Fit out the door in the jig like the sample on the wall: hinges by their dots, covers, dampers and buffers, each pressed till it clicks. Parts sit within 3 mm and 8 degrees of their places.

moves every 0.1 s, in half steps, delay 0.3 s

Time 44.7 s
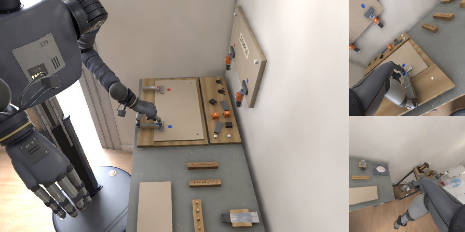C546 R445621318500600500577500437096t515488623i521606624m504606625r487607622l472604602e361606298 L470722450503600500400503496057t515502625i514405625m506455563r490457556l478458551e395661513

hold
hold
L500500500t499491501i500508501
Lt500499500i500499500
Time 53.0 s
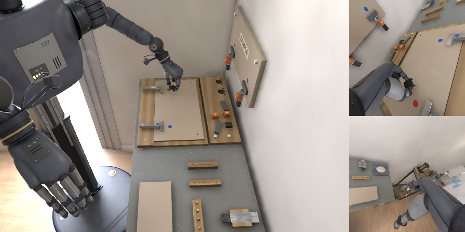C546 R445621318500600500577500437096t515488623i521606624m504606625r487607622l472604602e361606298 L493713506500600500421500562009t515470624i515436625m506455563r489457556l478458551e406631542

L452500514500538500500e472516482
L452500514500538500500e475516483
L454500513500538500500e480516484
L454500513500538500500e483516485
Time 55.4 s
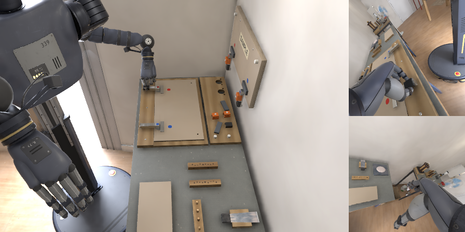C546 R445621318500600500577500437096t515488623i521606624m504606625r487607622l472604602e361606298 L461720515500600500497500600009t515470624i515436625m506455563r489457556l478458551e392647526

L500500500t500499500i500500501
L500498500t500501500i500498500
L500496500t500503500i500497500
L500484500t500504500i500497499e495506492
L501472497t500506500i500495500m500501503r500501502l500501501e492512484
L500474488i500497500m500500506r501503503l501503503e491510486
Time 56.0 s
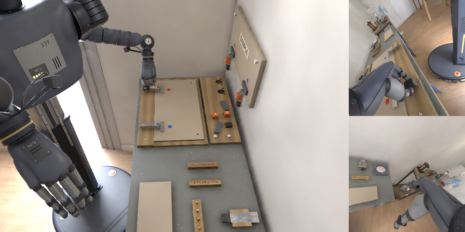C546 R445621318500600500577500437096t515488623i521606624m504606625r487607622l472604602e361606298 L461720515500600500497500600012t515472624i515433625m506455563r489457556l478458551e392647526

L501484478m500500506r500502506l501502505e492506491
L501496471i500499500m500500506r500501504l501501503
L501504468m500500502r500500503l500500502
L502510480m500500502r500500502l500500502
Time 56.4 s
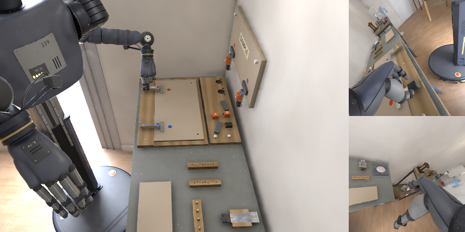C546 R445621318500600500577500437096t515488623i521606624m504606625r487607622l472604602e361606298 L461715513500600500497500600019t515477624i515430625m506456567r490460558l478461553e390649524

L501516494m500500502r500500502
L501520502r500500502l501500502
L500522504m500500502r500500502l501500502
L500532504m500500502r500500502
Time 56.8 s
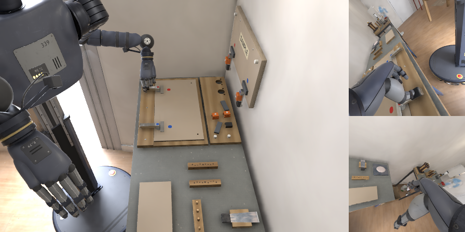C546 R445621318500600500577500437096t515488623i521606624m504606625r487607622l472604602e361606298 L461717508500600500497500600020t515477624i515428625m507456571r490460563l478461557e390651522

L501538506r500500502l500500502
L500538504t499502501l500500501
L499530503t499503502
L498502497t498504502
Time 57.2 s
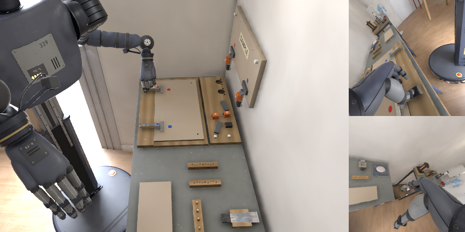C546 R444621318500600500577500437096t515488623i521606624m504606625r487607622l472604602e361606298 L462718509501600502497498600018t516475623i515428625m507456574r490460565l479461559e391651522

L499474491t498505503
L500472493
L498482497t501500500
Lt501498499
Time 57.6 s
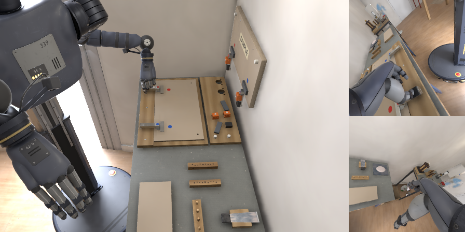C546 R445621318500600500577500437096t515488623i521606624m504606625r487607622l472604602e361606298 L461717508500600502497498600020t514478624i515428625m507456574r490460566l479461560e390650522

hold
L503500498
L518494491500500496500
L535488480500500493500
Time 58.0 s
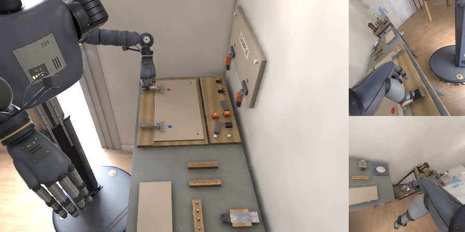C546 R445621318500600500577500437096t515488623i521606624m504606625r487607622l472604602e361606298 L461714507500600500497500600021t515478625i515428625m507456574r490460566l479461560e389649522

L559490466501500487500
L577498454501500483500
L589500446500500481500
L591502445500500481500e555542482
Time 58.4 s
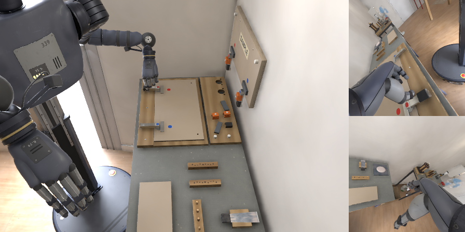C546 R445621319500600500577500437096t515488623i521606624m504606625r487607622l472604602e361606298 L466712505504600500497500600021t515478624i515428625m507456574r490460566l479461560e391650522

L592502447501500478500e554542478
L592500447501500478500e557538478
L591500445501500478500e560536479
L591500445501500478500e561534476
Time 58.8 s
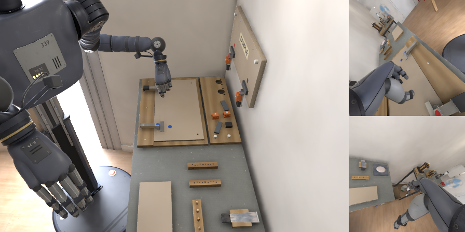C546 R445621318500600500577500437096t515488623i521606624m504606625r487607622l472604602e361606298 L488712492519598500497500600021t515478624i515428625m507456574r490460566l479461560e404660519

L591500445502500480500
L592500447502498480500
L592502447501498478500
L589502446499500479500
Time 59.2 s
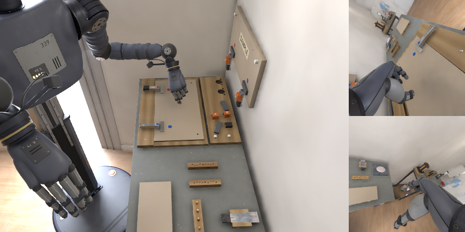C546 R445621318500600500577500437096t515488623i521606624m504606625r487607622l472604602e361606298 L509712480534594501497500600021t515478624i515428625m507456574r490460566l479461560e418667514

L589500446501500478500e563522458
L589500446501500478500e563520453
L591502445501500478500e563516453
L592502447502500480500e563510453
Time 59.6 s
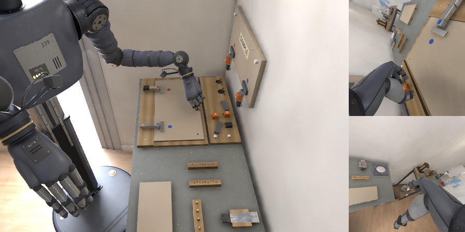C546 R445621318500600500577500437096t515488623i521606624m504606625r487607622l472604602e361606298 L526712470545589501497500600021t515478624i515428625m507456574r490460566l479461560e428671510

L589502446500500481500
L582504451500500481500
L560516464500500486500
L534526479501500490500
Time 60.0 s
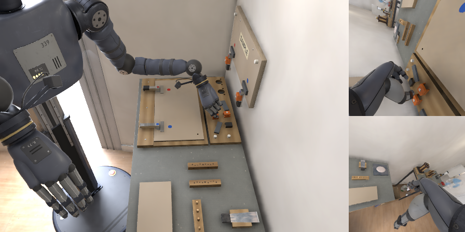C546 R445621318500600500577500437096t515488623i521606624m504606625r487607622l472604602e361606298 L546712459558581502497500600021t515478624i515428625m507456574r490460566l479461560e442674500

L514520491
L502508499
L498500501
hold
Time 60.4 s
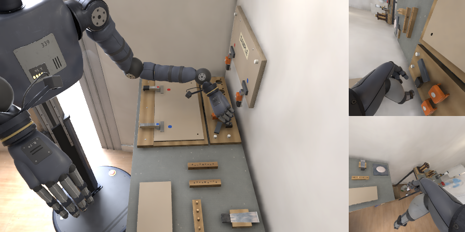C546 R445621318500600500577500437096t515488623i521606624m504606625r487607622l472604602e361606298 L558716452565576503497499600021t515478624i515428625m507456574r490460566l479461560e452675492

L500502500
L500516500
L498530501
L498536501
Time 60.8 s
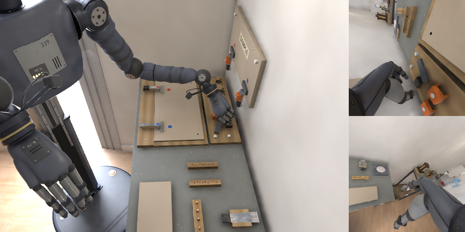C546 R445621318500600500577500437096t515488623i521606624m504606625r487607622l472604602e361606298 L558716452566576503497499600021t515478624i515428625m507456574r490460566l479461560e452675492

L500532500
L500520500
hold
hold
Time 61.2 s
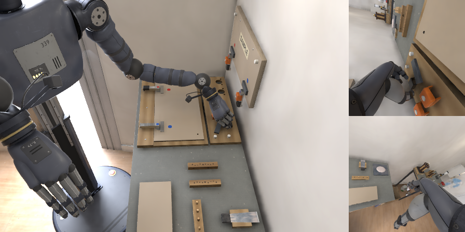C546 R445621318500600500577500437096t515488623i521606624m504606625r487607622l472604602e361606298 L558723452565576502497500600021t515478624i515428625m507456574r490460566l479461560e452675490

Lt500496500i500503500
Lt500495500i500504500
Li500504500
Lt500496500i500504500
Lt500496500i500504500
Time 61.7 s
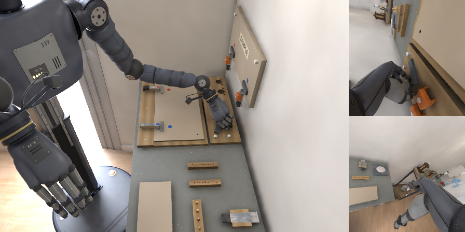C546 R445621318500600500577500437096t515488623i521606624m504606625r487607622l472604602e361606298 L558724452566576502497500600020t515477624i515429625m507456574r490460566l479461560e452675490

Lt500496500i500504500
Lt500496500i500505500
Lt500497499i500503499
Lt501492498i501508498m500500498r500500498l500499498
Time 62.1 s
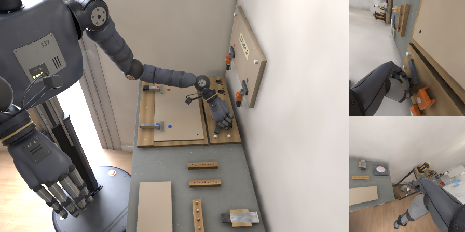C546 R445621318500600500577500437096t515488623i521606624m504606625r487607622l472604602e361606298 L558724452565576502497500600012t515472624i515434625m507456574r490460566l479461560e452675490

Lt501487496i502513496m500500497r500500497l501500497
L500496500t501486496i502513496m500500497l501499497
L500482500t501485496i502514496m500500497r500500497l501499497
L498468501m500500497r500500497e497502502
L496456500m500500497l500500498
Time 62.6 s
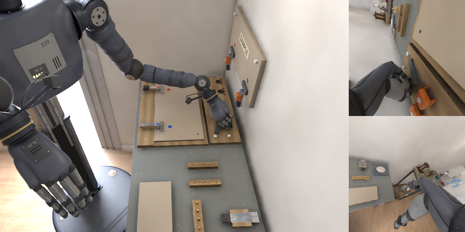C546 R445621318500600500577500437096t515488623i521606624m504606625r487607622l472604602e361606298 L558724452565576502497500600009t515470624i515436625m507456572r490460564l479461557e452675490

L483456499t502486496m500500497r500500497l500500498
L451470500
L413488498m500500497r500499497l500499498
L395496498e401512515
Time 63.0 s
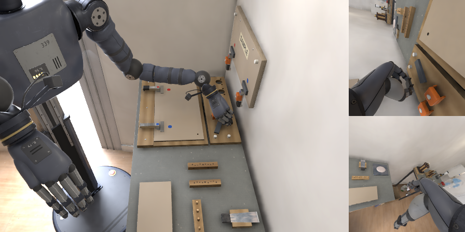C546 R445621318500600500577500437096t515488623i521606624m504606625r487607622l472604602e361606298 L557715452566575503497499600009t515469624i515436625m507456568r490460560l479460554e450675492

L392498497t501486496m500500497r500499498l500499498e396508511
L393500499e399498516
L395502498e406484538
L395502498m500499499r499499499e414470554
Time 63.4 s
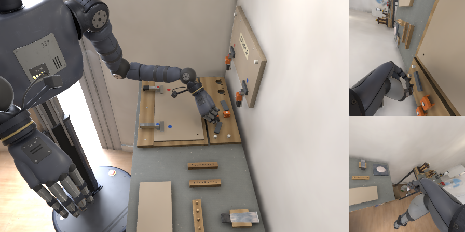C546 R445621318500600500577500437096t515488623i521606624m504606625r487607622l472604602e361606298 L539714452566575503497500600009t515469624i515436625m507456565r490459558l478459552e437677495

L395502498e421456566
L395500498e425450561
L394500496e427446553
L394500496e427444546
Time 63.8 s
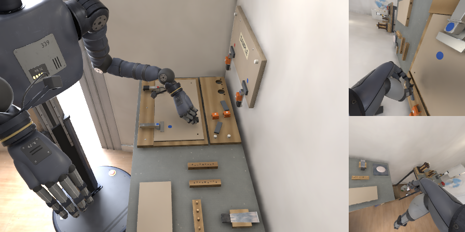C546 R445621318500600500577500437096t515488623i521606624m504606625r487607622l472604602e361606298 L514714451566575503496499600009t515469624i515436625m507455563r490458556l478458551e412672506

L394500496e434438546
L395500498500502500500e442432546
L395500498e439432531
L396502499e431438510
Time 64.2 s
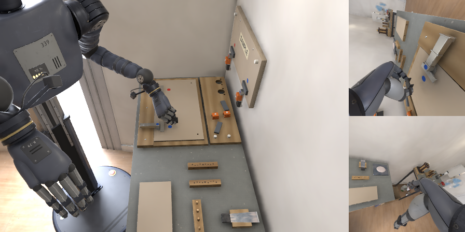C546 R445621318500600500577500437096t515488623i521606624m504606625r487607622l472604602e361606298 L491714450566575503496500600009t515469624i515436625m507455563r490458556l478458551e396659516

L402504498e431444499
L425512497
L454520498
L481518500
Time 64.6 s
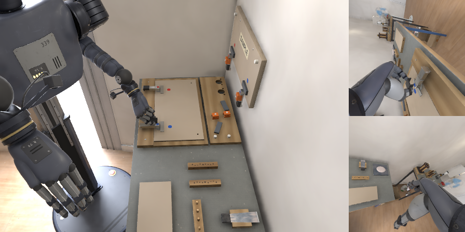C546 R445621318500600500577500437096t515488623i521606624m504606625r487607622l472604602e361606298 L469714450566575502497500600009t515469624i515436625m507455563r490458556l478458551e382646520

hold
L501500502
hold
hold
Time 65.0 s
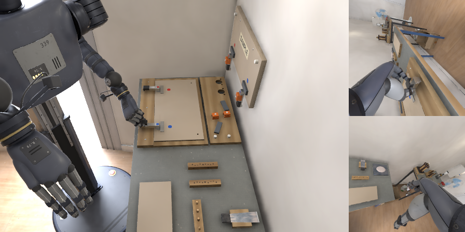C546 R445621318500600500577500437096t515488623i521606624m504606625r487607622l472604602e361606298 L462717450566575502497500600009t515469624i515436625m507455563r490458556l478458551e379643519

L499502498
L500504500
L500510500
L500514500
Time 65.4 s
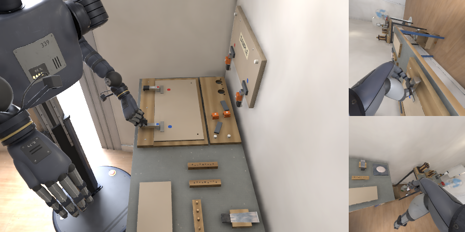C546 R445621318500600500577500437096t515488623i521606624m504606625r487607622l472604602e361606298 L462717450566575502497500600009t515469624i515436625m507455563r490458556l478458551e379643519

L500514500
L500514500
hold
L500504500
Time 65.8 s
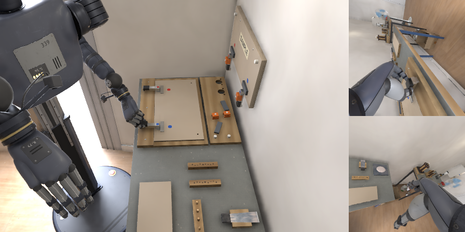C546 R445621318500600500577500437096t515488623i521606624m504606625r487607622l472604602e361606298 L462719450566575502497500600009t515469624i515436625m507455563r490458556l478458551e380644519

hold
hold
L500500500t501490497i502511497r500499500
Lt500497499i500504499
L500498500t500501500i500499500r500501500
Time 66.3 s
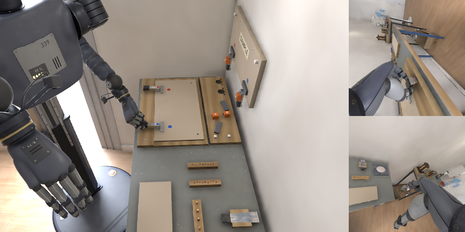C546 R445621318500600500577500437096t515488623i521606624m504606625r487607622l472604602e361606298 L462720450566575502497500600009t515469624i515436625m507455563r490458556l478458551e380645519

L500494500t500502500i500498500r500501500
L500480500t500503500i500497500
L500466500501500502500t500504500i500496500
L502466496500500512500t501506500i500495500m500501505r500501504l500500503
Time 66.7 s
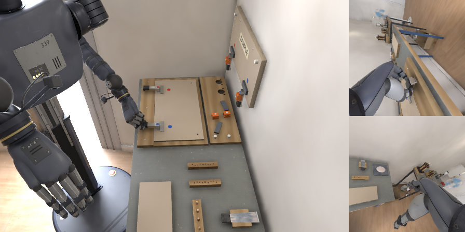C546 R445621318500600500577500437096t515488623i521606624m504606625r487607622l472604602e361606298 L462720450566575502497500600012t514471624i515434625m507455563r490458556l478458551e380645519

L505474490498500523500t501504500i500497500m500501506l500501503
L508486486498500530500m499500506r500501507l501502506
L508494486498500534500m499500506l500501503e551532513
L508496486499500536500r500500504l500500503e562536516
